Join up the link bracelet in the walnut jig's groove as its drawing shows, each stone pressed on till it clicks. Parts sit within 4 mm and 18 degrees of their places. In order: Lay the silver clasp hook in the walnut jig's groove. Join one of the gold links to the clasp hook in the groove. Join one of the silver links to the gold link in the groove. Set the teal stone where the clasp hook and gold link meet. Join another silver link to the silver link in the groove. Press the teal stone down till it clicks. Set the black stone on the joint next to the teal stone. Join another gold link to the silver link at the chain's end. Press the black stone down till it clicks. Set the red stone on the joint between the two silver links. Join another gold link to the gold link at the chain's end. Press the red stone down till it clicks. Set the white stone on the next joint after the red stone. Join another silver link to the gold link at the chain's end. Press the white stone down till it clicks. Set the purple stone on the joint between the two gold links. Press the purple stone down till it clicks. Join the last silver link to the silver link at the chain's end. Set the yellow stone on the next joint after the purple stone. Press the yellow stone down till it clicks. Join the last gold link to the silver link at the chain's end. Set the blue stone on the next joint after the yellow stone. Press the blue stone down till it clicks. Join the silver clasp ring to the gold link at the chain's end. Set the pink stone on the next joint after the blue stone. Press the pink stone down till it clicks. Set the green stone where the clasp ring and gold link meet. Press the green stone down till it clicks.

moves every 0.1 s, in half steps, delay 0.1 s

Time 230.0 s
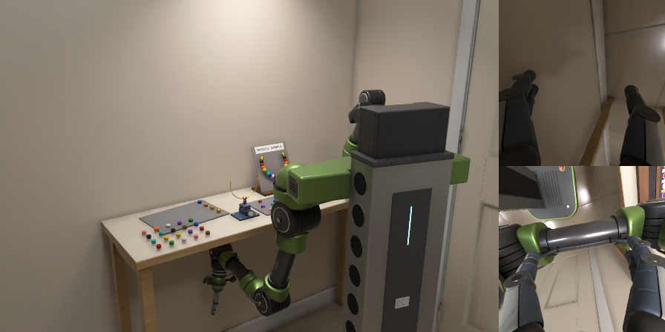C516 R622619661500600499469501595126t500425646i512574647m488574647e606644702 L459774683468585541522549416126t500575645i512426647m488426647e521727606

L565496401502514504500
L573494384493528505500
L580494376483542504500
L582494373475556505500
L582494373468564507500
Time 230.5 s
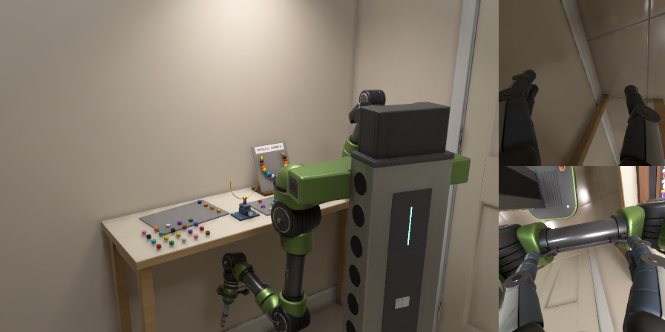C516 R623619661500600500469501595126t500425646i512574647m488574647e606644702 L474773660473586543505546411126t500575645i512426647m488426647e536732585

L582494373464570509500
L582494373461572512500
L582494373463574513500
L582494373463574516500
L584494375466572519500
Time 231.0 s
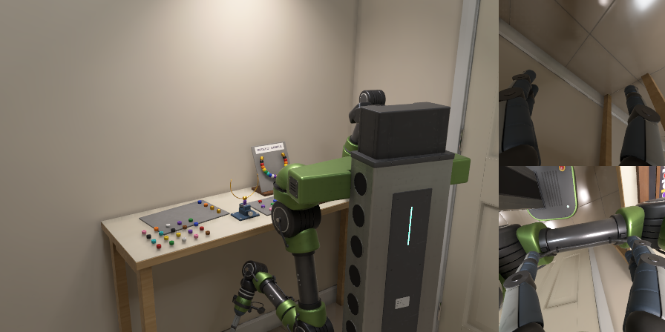C516 R623619661500600499469501595126t500425646i512574647m488574647e606644702 L493772632486594530453520414126t500575645i512426647m488426647e552729560

L583494376471572520500
L575496388476566519500
L563496406479556516500
L545498434484540513500
L526498459488524508500
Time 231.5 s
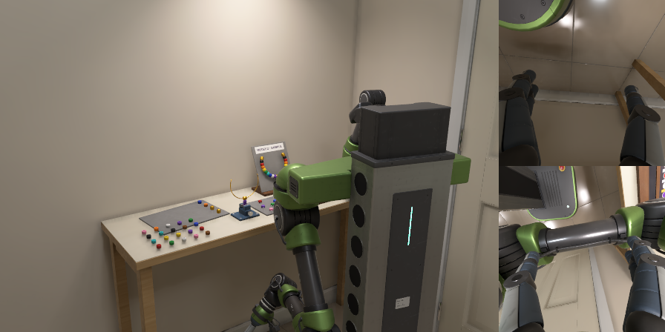C516 R623619660500600500469501595126t500425646i512574647m488574647e606644702 L510771606483597516415494448126t500575645i512426647m488426647e549710522

L511498481
L504498493497504500500
hold
L501500498
hold
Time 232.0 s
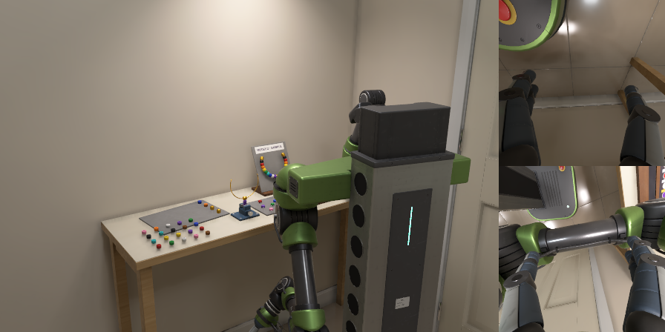C516 R623619661500600500469501595126t500425646i512574647m488574647e606644702 L511771603483597514412492452126t500575645i512426647m488426647e544708519

hold
R501496498 L500498500
R501492498e500492500 L500492500e497494500
R501486498e500486500 L500484500e496486499
R501478498e500478500 L501478498e496476499
R501470498e500470500 L501470498e498468499
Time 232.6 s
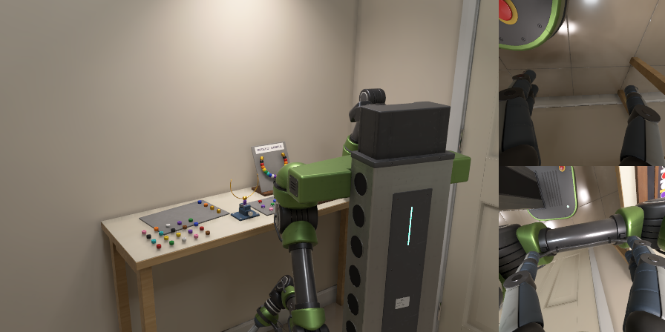C516 R623617661500600500469501595126t500425646i512574647m488574647e606643702 L511769604483597514412491452126t500575645i512426647m488426647e544707519

R501462498e500462500 L501462498e500462500
R501454498e500454500 L500454500e500456500
R501448498e500448500 L500448500e500452500
R501440498e500440500 L500440500e500448500
R501436498e500438500 L500436500e498446499
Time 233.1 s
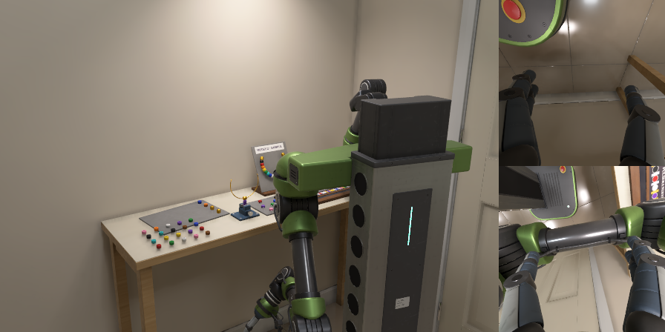C516 R623608661500600500469500595126t500425646i512574647m488574647e606635702 L511760604483597514412492452126t500575645i512426647m488426647e544698519

R503438497e500440500 L501440498e498446499
R503446497e500446500 L500446497e498448499
R501450498e500450500 L500450497e500450500
R501450498e500452500 L500450500e500450500
R501448498e500450500 L500448500e499448502
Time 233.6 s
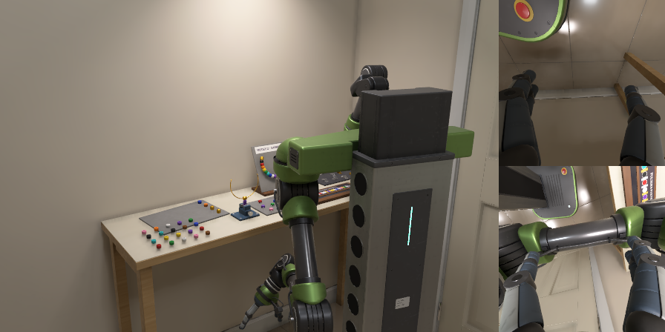C516 R623595661500600500469501595126t500425646i512574647m488574647e607622703 L511747603483597514413491452126t500575645i512426647m488426647e544687518

R500448497e500448500 L500446500e499446502
R500446497e500448500 L501446498e498446499
R501446498e500446500 L501444498e498448499
R501448498e500448500 L501448498e498450499
R501450498e500450500 L500450500e500450500
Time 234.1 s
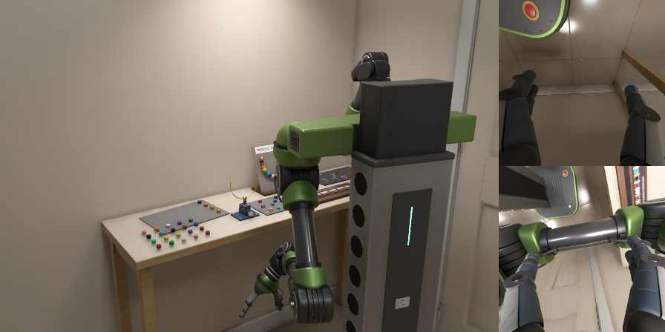C516 R623583661500600500469501595126t500425646i512574647m488574647e606610702 L511736604483597514412492452126t500575645i512426647m488426647e544675519

R501448498e500448500 L500448500e500448500
R501448498e500448500 L500448500e500448500
R501448498e500448500 L501448498e500448500
R503446497e500448500 L501446498e500448500
R503446497e500448500 L501446498e500448500
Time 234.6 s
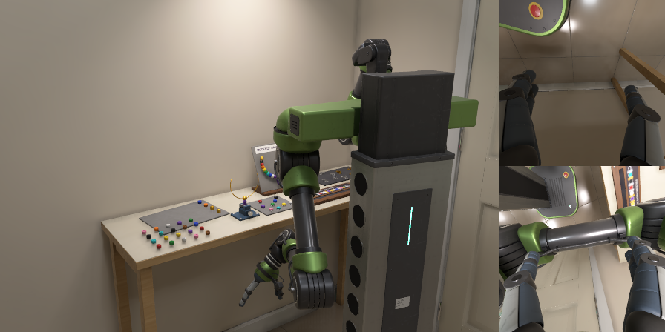C516 R623572661500600500469501595126t500425646i512574647m488574647e606599702 L511724604483597514412492452126t500575645i512426647m488426647e544664519

R503448497e500448500 L500448500e500448500
R501448498e500448500 L498448499e500448500
R501448498e500450500 L498448499e500448500
R501446498e500446500 L501446498e498448499
R500448497e500448500 L501448498e498448499
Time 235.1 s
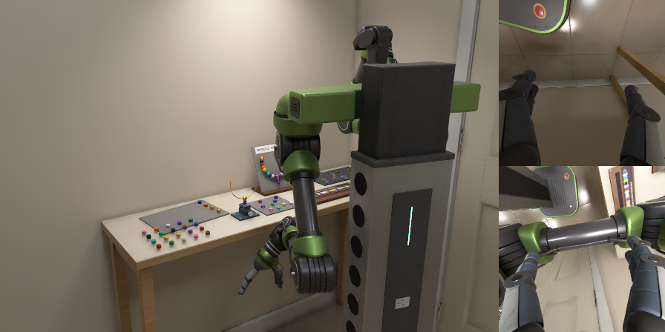C516 R623561661500600500469501595126t500425646i512574647m488574647e607587702 L511713604483597514413491452126t500575645i512426647m488426647e544652519

R500450497e500450500 L501448498e497448500
R501448498e500450500 L501448498e500448500
R501446498e500448500 L501446498e500448500
R501446498e500446500 L500446500e500448500
R503446497e500446500 L500446500e500448500
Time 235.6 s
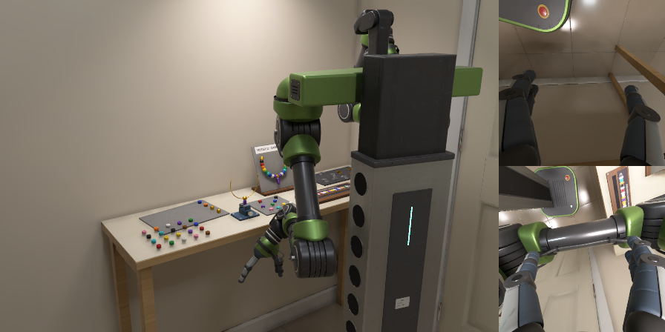C516 R622548661500600500469501595126t500425646i512574647m488574647e606574702 L511700604483597514412492452126t500575645i512426647m488426647e544639519

R503448497e500448500 L500448500e500448500
R503446497e500448500 L501446498e498448499
R501448498e500450500 L501448498e498448499
R501448498e500450500 L501448498e498448499
R501448498e500448500 L500448497e500448500
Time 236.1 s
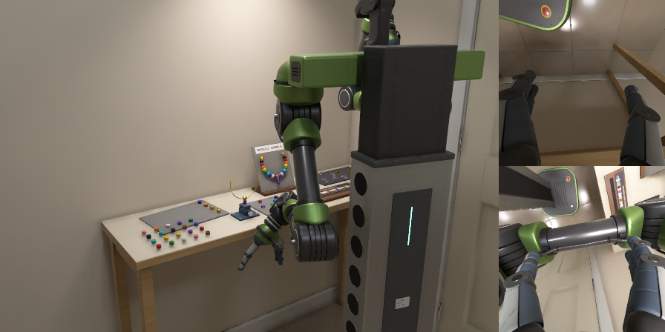C516 R623537661500600500469501595126t500425646i512574647m488574647e606564702 L511690604483597514412492452126t500575645i512426647m488426647e544629519

R501450498e500450500 L501450498e500448500
R503446497e500446500 L501446498e500448500
R503448497e500448500 L501448498e500448500
R503450497e500450500 L500450500e500448500
R500456497e500456500 L498456499e500448500
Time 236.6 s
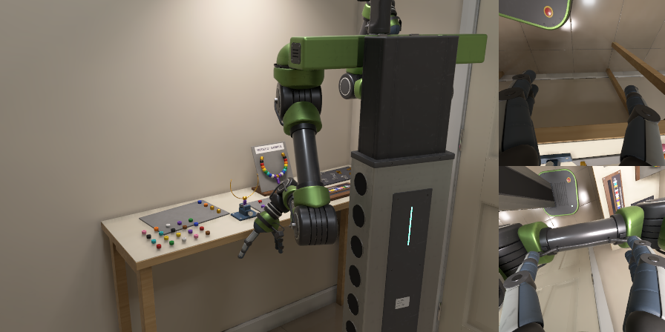C516 R623526661500600500469501595126t500425646i512574647m488574647e607553702 L511678604483597514412492452126t500575645i512426647m488426647e544618519

R500462497e500462500 L500462500e499452502
R501470498e500470500 L501468498e499462502
R501478498 L501476498e497476500
R501486498 Le500488500
hold
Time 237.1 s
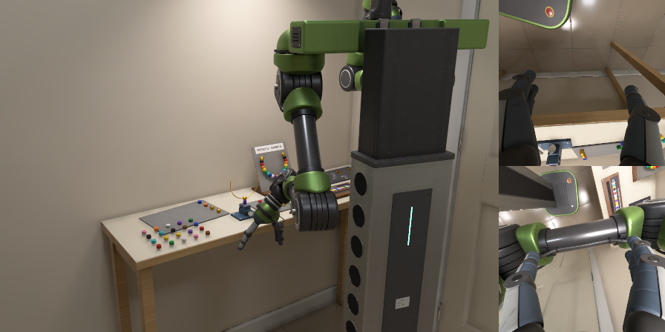C516 R622519661500600499469501595126t500425646i512574647m488574647e606545702 L511671604483597514412491452126t500575645i512426647m488426647e544608519

hold
R503496497
hold
R503498497
hold
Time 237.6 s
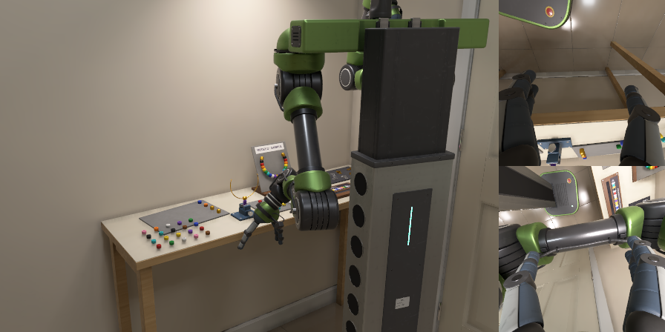C516 R623519661500600500469501595126t500425646i512574647m488574647e607544702 L511671604483597514412492452126t500575645i512426647m488426647e544608519

R501498498 L501496498
R501490498e500492500 L501490498e497492500
R501480498e500480500 L501480498e497482500
R501468496e500470500 L501468498e497468500
R501458496e500460500 L501458498e500458500
R503448497e500448500 L501448498e500452500
